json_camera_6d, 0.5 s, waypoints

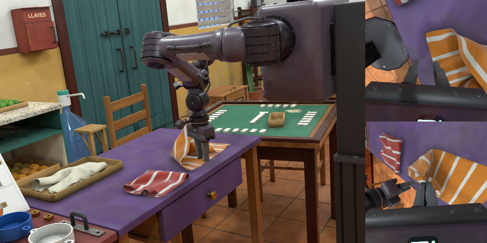R 36 -11 1702, -15 93 -34, 15 36 92, 2. L 74 128 1554, 11 96 25, -54 -15 83, 30. Base. Camera 1341, -11 -96 -24
{"right": {"position": [0.036, -0.011, 1.702], "rotation": [-0.978, -0.088, 0.189, 0.146, 0.358, 0.922], "gripper": 0.002}, "left": {"position": [0.074, 0.128, 1.554], "rotation": [-0.834, 0.221, -0.505, -0.541, -0.151, 0.827], "gripper": 0.030}, "base": [0.000, 0.000, 0.000]}

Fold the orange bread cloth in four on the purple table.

{"right": {"position": [0.035, -0.010, 1.700], "rotation": [-0.978, -0.088, 0.188, 0.146, 0.357, 0.923], "gripper": 0.002}, "left": {"position": [0.071, 0.129, 1.552], "rotation": [-0.843, 0.218, -0.491, -0.526, -0.154, 0.836], "gripper": 0.030}, "base": [0.001, 0.000, 0.000]}
